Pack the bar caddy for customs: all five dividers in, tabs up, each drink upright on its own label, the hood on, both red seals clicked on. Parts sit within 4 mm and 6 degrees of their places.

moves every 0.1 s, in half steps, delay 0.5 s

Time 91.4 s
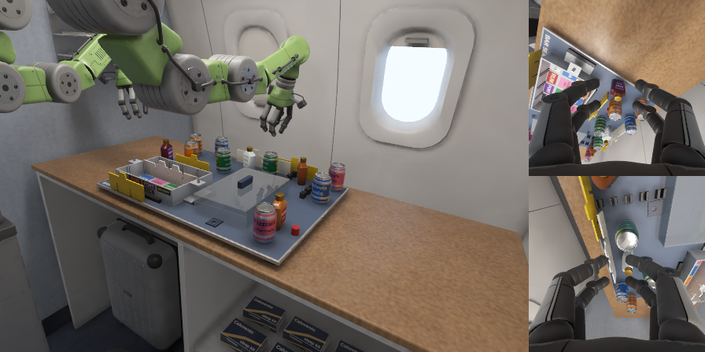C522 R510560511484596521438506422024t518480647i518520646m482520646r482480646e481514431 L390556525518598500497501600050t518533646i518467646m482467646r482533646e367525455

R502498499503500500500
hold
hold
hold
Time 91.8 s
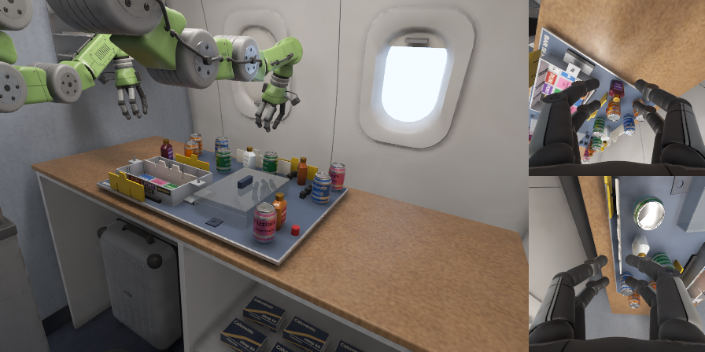C522 R506560524482596521444508417024t518480647i518520646m482520646r482480646e481504441 L390556526518598500496500600050t518533646i518467646m482467646r482533646e367525455

hold
hold
R498498494 L502496496
R499498493
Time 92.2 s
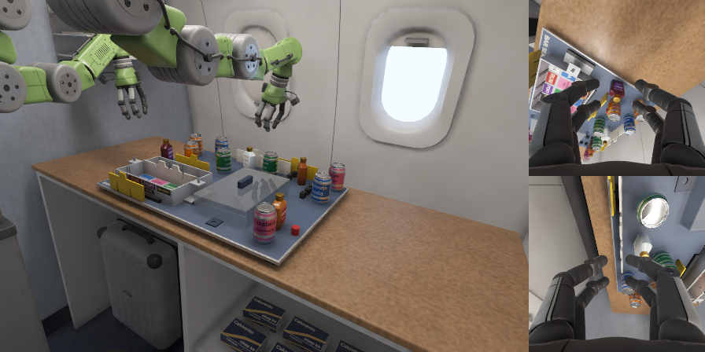C522 R506560524482596522444508417024t518480647i518520646m482520646r482480646e481503442 L390556526518598500496500600050t518533646i518467646m482467646r482533646e367525455

hold
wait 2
L500500497
R499508496e503500503 L500508497e501510502
R499524496e503514503 L500524497e501524502
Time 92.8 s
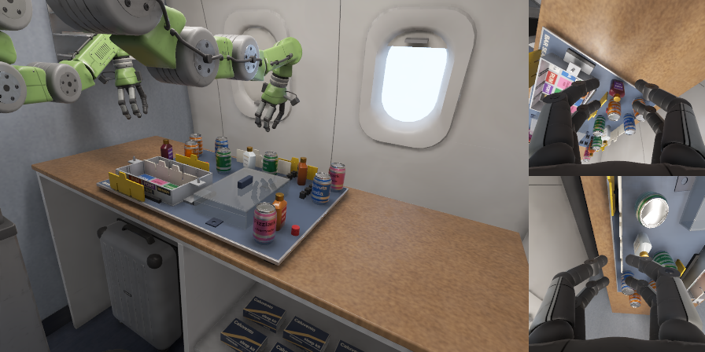C522 R506560524482596522444508418024t518480647i518520646m482520646r482480646e481504441 L391556526518598500496500600050t518533646i518467647m482467646r482533646e367525455

R499540496e501530502 L499540498e501540502
R497544497e501538502 L500544497e501546502
R499542498e501540502 L500542497e501544502
R500540497e503540503 L500540497e501542502
R499536496e501538502 L499536498e501540504
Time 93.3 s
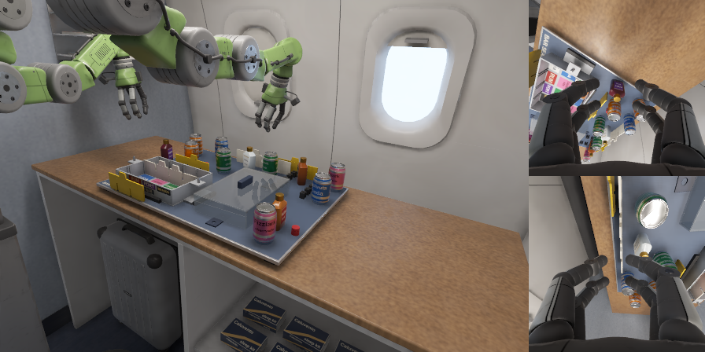C522 R506561524482596522444509417024t518480647i518520646m482520646r482480646e481504441 L391557526518598500496500600050t518533646i518467646m482467646r482533646e367526455

R498526494e501534504 L497526497e502532506
Le504516505
R499500496 L500500497
hold
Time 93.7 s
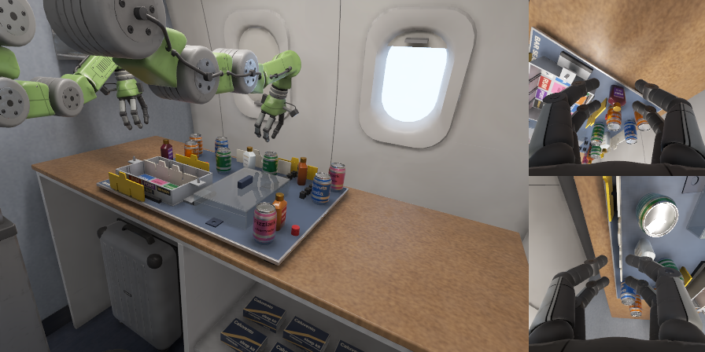C522 R506571524482596522444508417024t518480647i518520646m482520646r482480646e481512441 L391566526518598500496500600050t518533646i518467646m482467646r482533646e367535455

hold
hold
R497510497498498501500t500503500i500497500m500497500r500503500
R496522495497498503500t500505500i500495500m500495500r500505500
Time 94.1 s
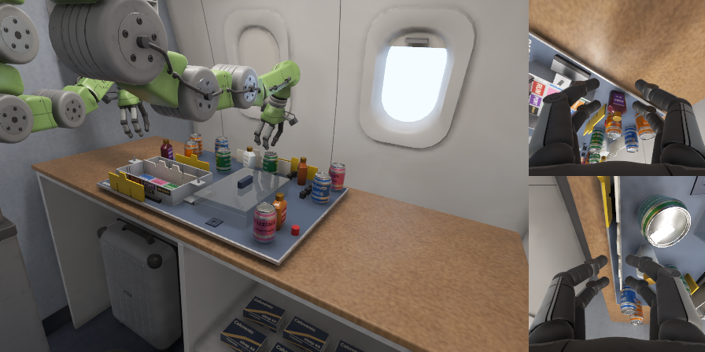C522 R506577524482596522444508418024t518480647i518520646m482520646r482480646e481520441 L390572526518598500496501600050t518533646i518467646m482467646r482533646e367541455

R495530497
R493532498498500501500t500505500i500495500m500495500r500505500
R492528499t500505500i500495500m500495500r500505500
R493522501t500505500i500495500m500495500r500505500
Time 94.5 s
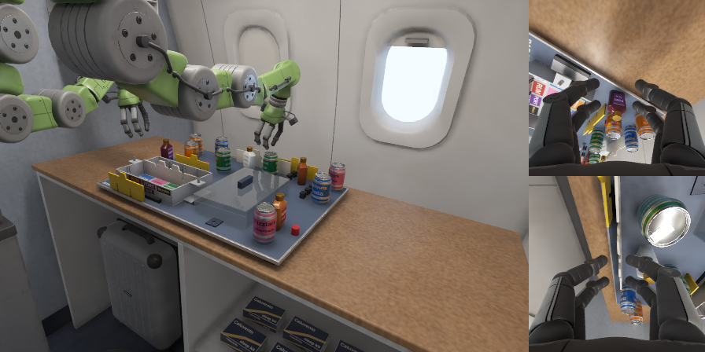C522 R506577524482596522444508417024t518480647i518520646m482520646r482480646e481519441 L391572526518598500496500600050t518533646i518467646m482467646r482533646e367541456

R494518500t500505500i500495500m500495500r500505500
R496510498t500505500i500495500m500495500r500505500
R498506494t500505500i500495500m500495500r500505500e503508503
Rt500500499i500495500m500495500r500505500
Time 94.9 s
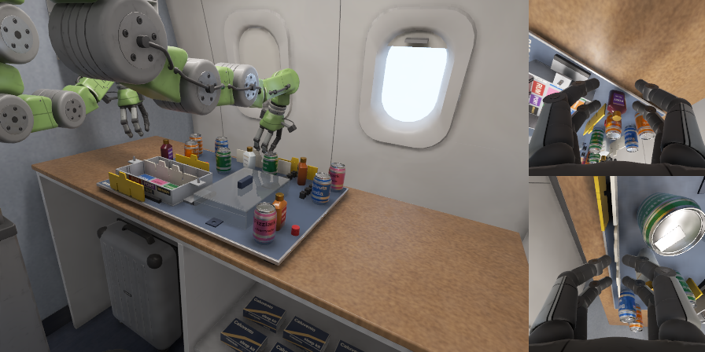C522 R505584524480596520445506417013t518486647i518515647m482515647r482485647e482519443 L391572526518598500496500600050t518533646i518467646m482467646r482533646e367541456

Rt500508496i500488494m500488494r500512494
R499494496t500525485i500466477m500466477r500533477
R499474496t500537472i500453456m500453456r500548455
R499448496t500540467i500450450m500450450r500550449e499494498
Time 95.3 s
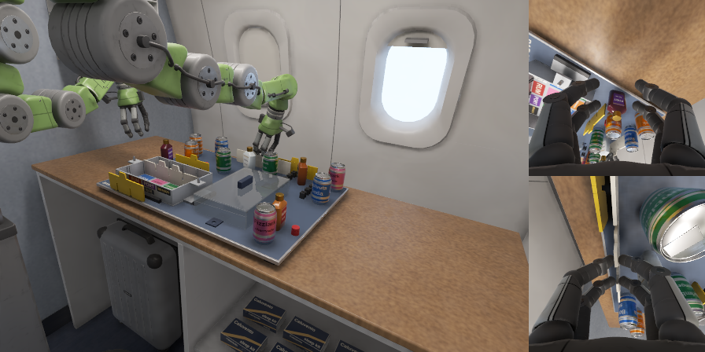C522 R504587525480596520445506417002t518492647i518510647m482509647r482491647e481519444 L391572526518598500496500600050t518533646i518467646m482467646r482533646e367541455

R498424494t500539468r500549451e501484502
R494408492t500538469r500549452
R475406480
R452420462
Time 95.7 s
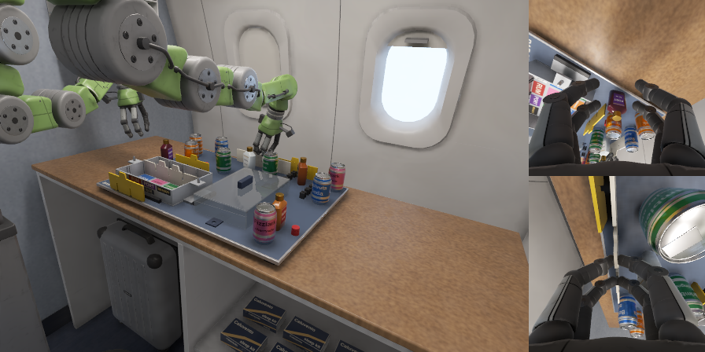C522 R504587525480596520445506417000t518493646i518507646m482507646r482493646e481520443 L391572526518598500496500600050t518533646i518467646m482467646r482533646e367541456

R429444447
R413470438
R408490431497498503500
R405498431
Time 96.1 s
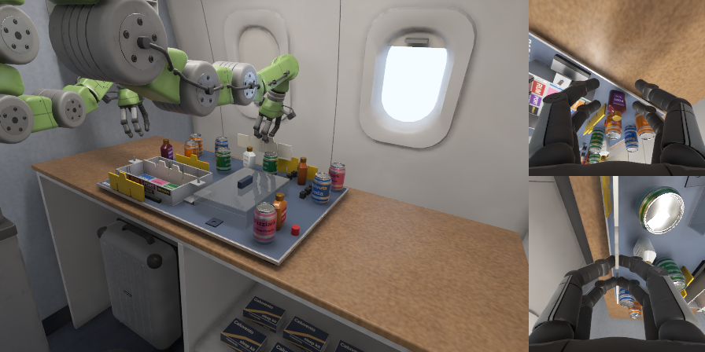C522 R503570525481596520445506417000t518494645i518507646m482506645r482494645e481518443 L391572526518598500496500600050t518533646i518467646m482467646r482533646e367541455

R406502433
R407502434
R409500433
R408500432
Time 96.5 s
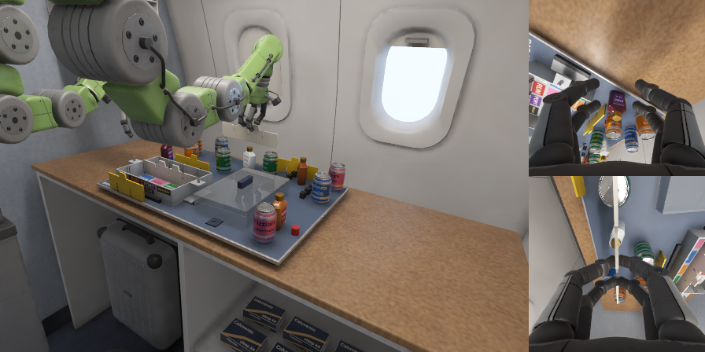C522 R487559513481596521445507417000t518494645i518507646m482506645r482494645e473527435 L390572526518598500496501600050t518533646i518467647m482467646r482533646e367541456

R405502431494498502500
R406502433
R407502437 L500498497
R404502440e464502442
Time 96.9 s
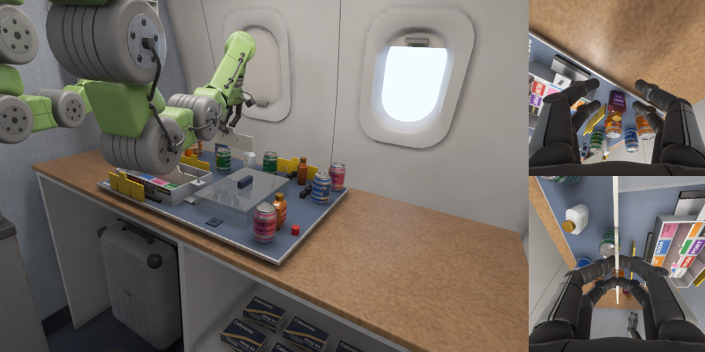C522 R467559499480596521445507417000t518494645i518507646m482506645r482494645e461535423 L390572526518598500496501600050t518533646i518467646m482467646r482533646e367541456

R401504448e467504455
R399506455e469512466
R421520447
R448532439
